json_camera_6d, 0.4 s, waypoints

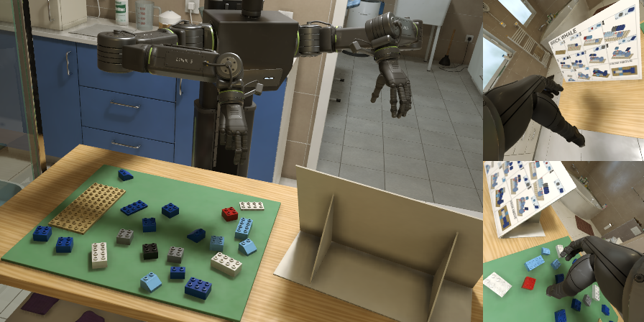R -13 -20 1190, -9 87 48, 20 49 -85, 58, tips 13 3 105, 20 74 106, 5 74 105, -8 34 56, -18 32 51. L 370 -141 1267, -9 88 47, -35 -47 81, 81, tips 13 10 103, 18 -89 104, 3 -90 105, -11 -90 102, -24 -88 86. Base. Camera 742, 9 -88 -47
{"right": {"position": [-0.013, -0.020, 1.190], "rotation": [0.975, -0.020, 0.222, 0.203, 0.491, -0.847], "gripper": 0.058, "thumb": [0.013, 0.003, 0.105], "index": [0.020, 0.074, 0.106], "middle": [0.005, 0.074, 0.105], "ring": [-0.008, 0.034, 0.056], "little": [-0.018, 0.032, 0.051]}, "left": {"position": [0.370, -0.141, 1.267], "rotation": [-0.931, 0.092, -0.354, -0.354, -0.472, 0.807], "gripper": 0.081, "thumb": [0.013, 0.010, 0.103], "index": [0.018, -0.089, 0.104], "middle": [0.003, -0.090, 0.105], "ring": [-0.011, -0.090, 0.102], "little": [-0.024, -0.088, 0.086]}, "base": [0.000, 0.000, 0.000]}

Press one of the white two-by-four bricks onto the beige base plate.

{"right": {"position": [-0.030, 0.134, 1.100], "rotation": [0.934, 0.243, -0.260, -0.343, 0.418, -0.841], "gripper": 0.052, "thumb": [0.013, 0.006, 0.105], "index": [0.020, 0.073, 0.106], "middle": [0.005, 0.072, 0.105], "ring": [-0.009, 0.034, 0.056], "little": [-0.018, 0.033, 0.050]}, "left": {"position": [0.370, -0.141, 1.267], "rotation": [-0.931, 0.091, -0.354, -0.353, -0.473, 0.807], "gripper": 0.081, "thumb": [0.013, 0.010, 0.103], "index": [0.018, -0.089, 0.104], "middle": [0.003, -0.090, 0.105], "ring": [-0.011, -0.090, 0.102], "little": [-0.024, -0.088, 0.086]}, "base": [0.000, 0.000, 0.000]}
